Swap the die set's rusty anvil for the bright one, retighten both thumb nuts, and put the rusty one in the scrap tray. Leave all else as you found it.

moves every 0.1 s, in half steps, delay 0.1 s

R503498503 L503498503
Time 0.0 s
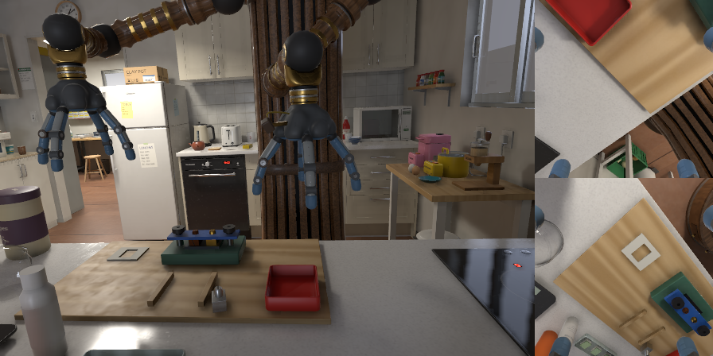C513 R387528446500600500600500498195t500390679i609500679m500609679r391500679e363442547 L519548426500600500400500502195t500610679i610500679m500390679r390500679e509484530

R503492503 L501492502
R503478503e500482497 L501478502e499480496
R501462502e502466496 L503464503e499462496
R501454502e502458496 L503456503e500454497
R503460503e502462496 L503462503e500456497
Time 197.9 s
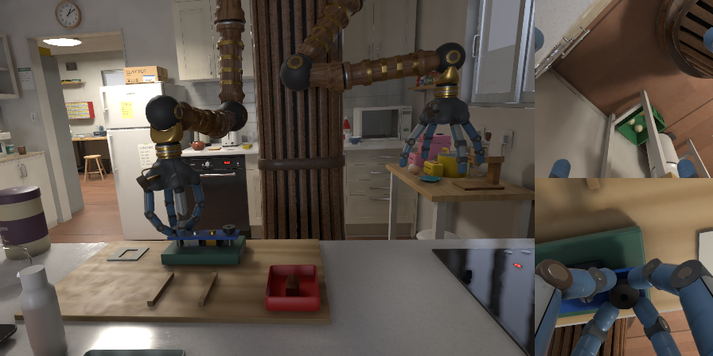C513 R440575441500600500450500587030t500475678i523496677m503525678r474504678e467511542 L625549486500600500400500502195t500610679i610500679m500390679r390500679e524481511

Ri501503499
Rm500500501
Ri499503500m500499500
R501496502
R501494502
R503478503500496500500
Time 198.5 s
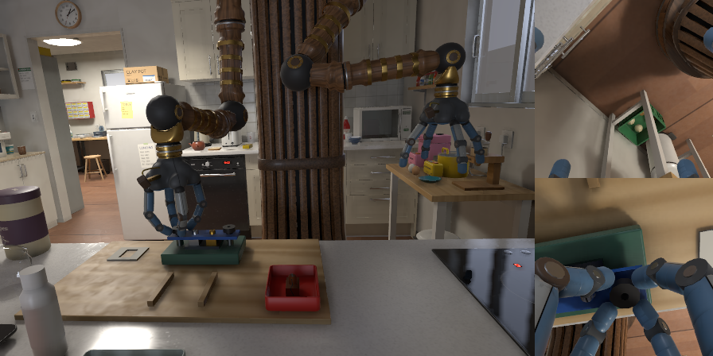C513 R440575441500600500450500587034t500473678i526499677m501527678r472504678e467511542 L625549486500600500400500502195t500610679i610500679m500390679r390500679e524481511

R503456503500490500500t500498500i500500499m500501500r499500500
R504446502500462500500t500491501i508500501m500508501r492498501
R507448505501428502500t500486501i516500502m499515501r487497501
R513452510501412502500t500483501i520500502m499519501r482497501
R520456512500408500500t500482500i520500501m499520500r481498500
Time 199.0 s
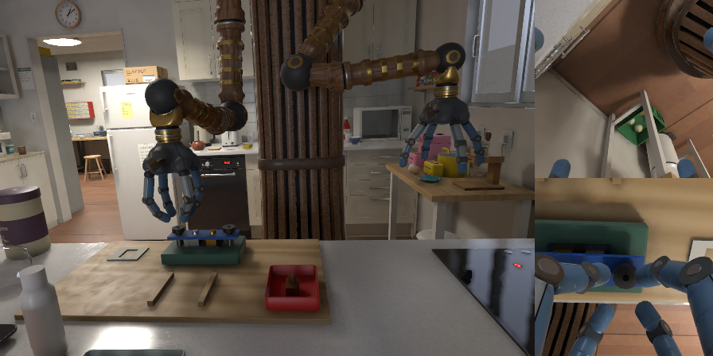C513 R441564442500600500427500568049t500465679i532500678m501533678r466502679e467511541 L625549486500600500400500502195t500610679i610500679m500390679r390500679e524481511

R528464519500408500500t500482500i520500500m500519500r481499500
R536474525500408500500t500487500i515500500m500514500r486499500
R541486529502408499500
R543494527503408500500
R543498527501410502500
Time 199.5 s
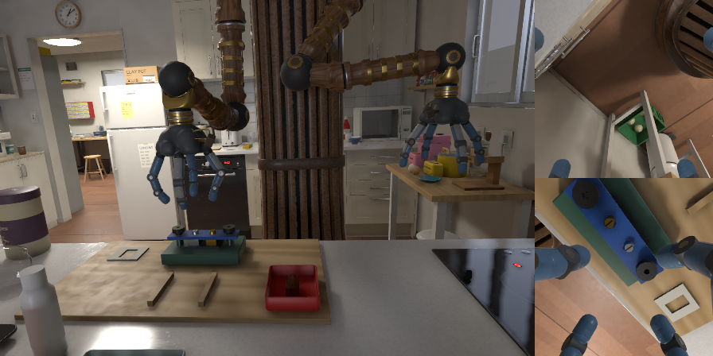C513 R449556447500600499401500486097t500441679i558500679m500558679r442500679e469512547 L625549486500600500400500502195t500610679i610500679m500390679r390500679e524481511

R544498529500410500500
R544498529502408499500
R544500529502408499500
R544500529500410500500
R541498529500410500500
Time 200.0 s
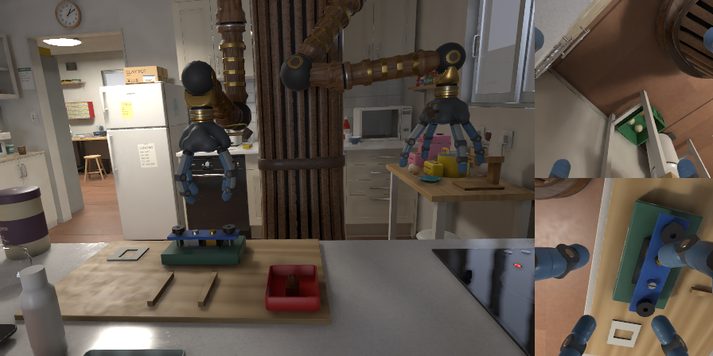C513 R460556454500600500448500415099t500441679i560500679m500559679r441500679e470512555 L625549486500600500400500502195t500610679i610500679m500390679r390500679e524481511

R540498527500412500500
R538500526502420499500
R525500518502448499500
hold
R501498502500498500500
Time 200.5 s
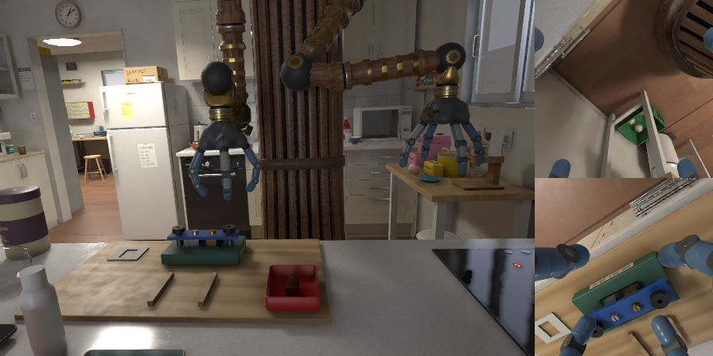C513 R470556461500600500519500402099t500441679i560500679m500559679r441500679e469512562 L625549486500600500400500502195t500610679i610500679m500390679r390500679e524481511

hold
hold
hold
hold
hold
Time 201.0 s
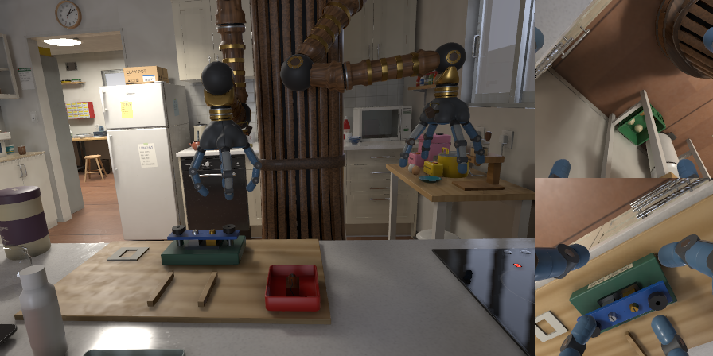C513 R470556461500600500520500402099t500441679i560500679m500559679r441500679e469512562 L625549486500600500400500502195t500610679i610500679m500390679r390500679e524481511

hold
hold
hold
hold
hold
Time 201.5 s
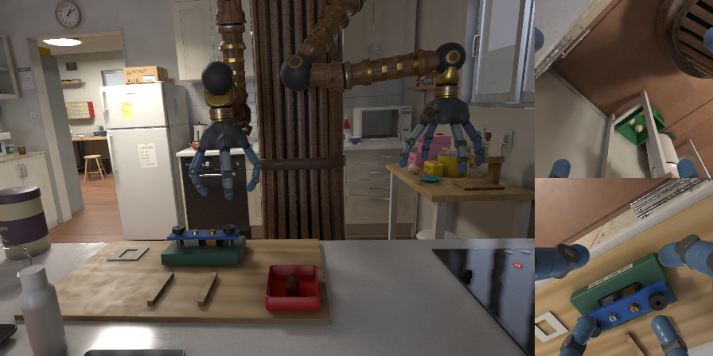C513 R470556461500600500520500402099t500441679i560500679m500559679r441500679e469512562 L625549486500600500400500502195t500610679i610500679m500390679r390500679e524481511

done
